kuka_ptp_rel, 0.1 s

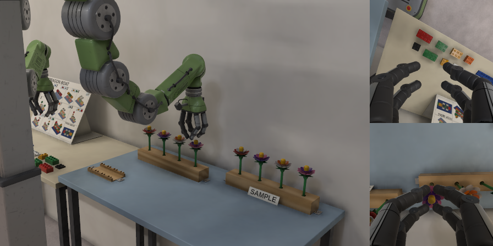R joints -2 13 25 76 119 149 35, 546 -181 957, 0 0 -100, 7 100 0, 4, tips 18 -9 147, 18 11 147, -18 9 147, -18 -12 146. L joints 44 -33 77 66 125 141 13, 333 441 976, 0 0 -100, -38 93 0, 36, tips 18 26 147, 18 -26 147, -18 -25 147, -18 26 147. Torso joints 810. Base. Camera -650 -1084 1453, 75 59 -29, 62 -78 1

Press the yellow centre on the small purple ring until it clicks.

R: PTP_REL {A1 0.05, A2 0.04, A3 -0.17, A4 0.05, A5 0.17, A6 -0.21, A7 0.12}
R: GRIP(0.0)
R: SET_index({index_x 0.0, index_y -1.4, index_z 0.0})
R: SET_ring({ring_x 0.0, ring_y 1.4, ring_z 0.0})
